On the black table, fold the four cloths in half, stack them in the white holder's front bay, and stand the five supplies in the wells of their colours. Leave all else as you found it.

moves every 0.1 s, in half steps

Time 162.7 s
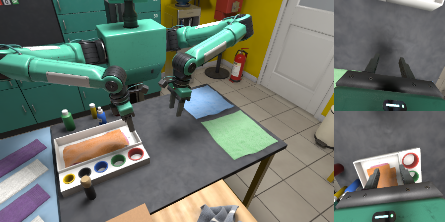C538 R466633405512599506543500410057e364568407 L512634427487599494455500589057e582563493

R600500519e604484473 L601498517
R599500518e603488479 L601498517
R599500518e601492484 L600500519
R599500518e602496489 L599502518
R598502518499502498500e602500493 L601502517
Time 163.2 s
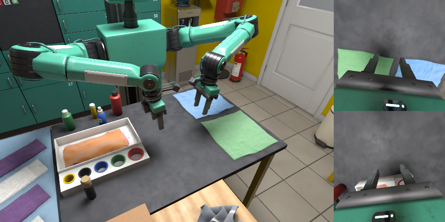C538 R494633409512599506544501410057e393564401 L540634431487599494456500590057e596567511

R597502517e600502499 L598502516
R599504518e603506504 L598504516499500498500
R599506518e602508509 L599506518
R597506517 L598506516
R597506517 L597506514
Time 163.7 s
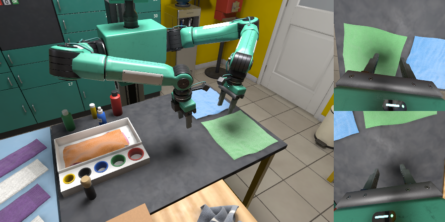C538 R522635414512599506543501410057e420565403 L568636436487599494456500590057e603572526

R596510515 L597508514
R595512513 L597510514e510516526
R590512513 L592512513e507512521
R583514513499502498500 L582514511499502498500
R570516511 L573516512
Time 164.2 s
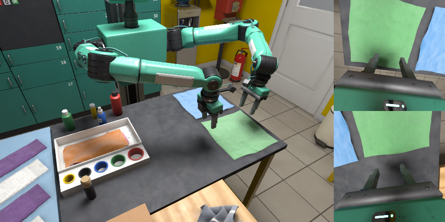C538 R547639418512599507542501409057e445572411 L593640439487599494457500590057e607577535

R559518508 L560516510
R545516507 L545516507
R532516505 L532516505
R520512503 L520512503
R508508502 L510506501
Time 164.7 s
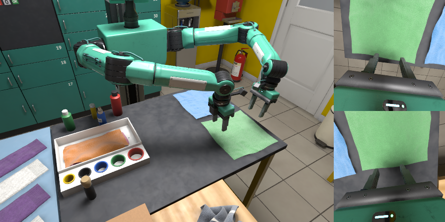C538 R558644419512599506542501409057e457577417 L604645440487599494457500590057e608581536

R501504502 L503502501
hold
hold
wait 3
R494496501 L494496501
L491496500
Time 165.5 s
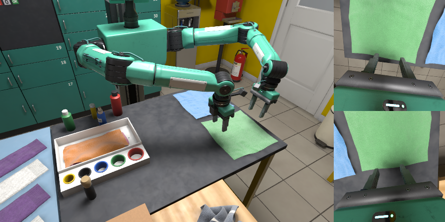C538 R558644419513599506542500409057e458578417 L604645440488599494457500590057e608581537

R494496501
hold
hold
R498502501 L498500501
R499506503 L499506503
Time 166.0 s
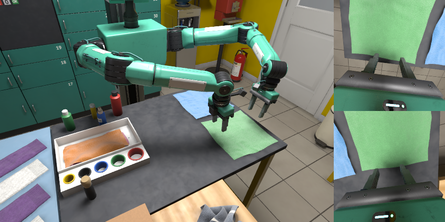C538 R558645419513599506542500409057e457578417 L604646440488599494457500590057e608581536

R497514504 L499514503
R498522505500500500497 L499522503500500500497
R500530504 L499530503
R500538504 L499536503e500508491
R498540505 L499540503
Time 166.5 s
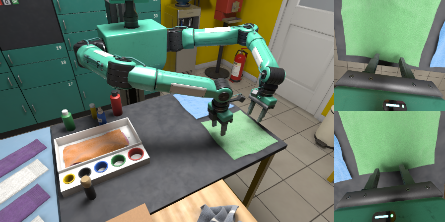C538 R558653420513599506542501409054e458582417 L604654441487599494457500590054e608583536

R497540504 L498540501500502500500
R497536504500502500500 L498536501
R499530503 L498528501
R498518501 L497518502
R496510500 L497510502
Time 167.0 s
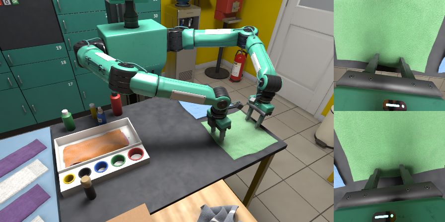C538 R558661420512599506541501409054e460587417 L604662441487599494458500591054e608587535

R496504500e502500503
hold
hold
hold
L497500499
R497502502498500501496 L497500499500500500496
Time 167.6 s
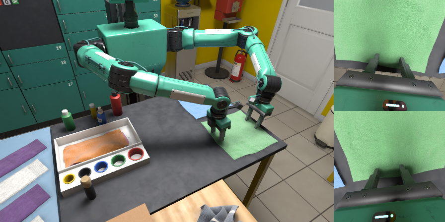C538 R558661420513599506541500409054e460586417 L604663441487599494458500591054e608587535

hold
R497502502500500500497 L498500501500500500497
hold
R497502499500500500497 L498500501499500498497
hold
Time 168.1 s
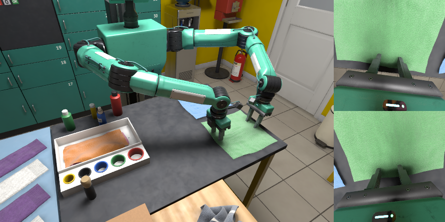C538 R558661420513599506541500409045e460586417 L604663441488599494458500591044e608587535

L498500501500500500500
R497502499500500500495 L497500499500500500495
hold
R498502501500500500497
hold
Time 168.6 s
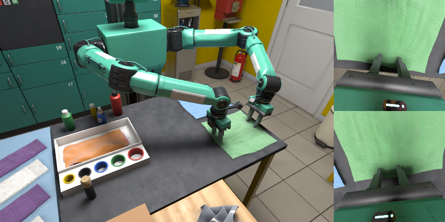C538 R558661420512599506541500409038e460586417 L604663441488599494458500591039e608587535

hold
R498502501500500500497 L498500501500500500495
hold
R497502502500500500497
R497502502500500500495 L498500501500500500495
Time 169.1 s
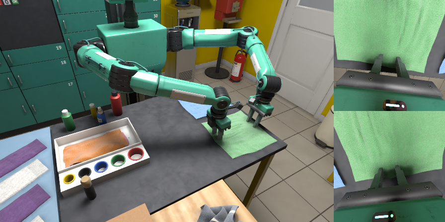C538 R558661420512599506541500409032e460586417 L604663441488599494458500591035e608587535

hold
R497502499500500500497 L497500499500500500497
hold
L498500501
R497502499501500497497 L498500501500500500497
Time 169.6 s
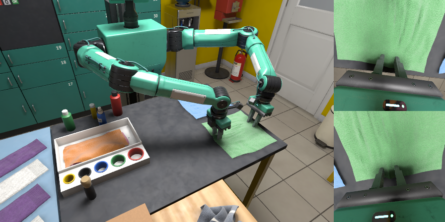C538 R558661420512599506541500409028e460586417 L604663441487599494458500591027e608587535

hold
R498502501500500500497
hold
hold
R497502502500500500497 L498500501500500500495
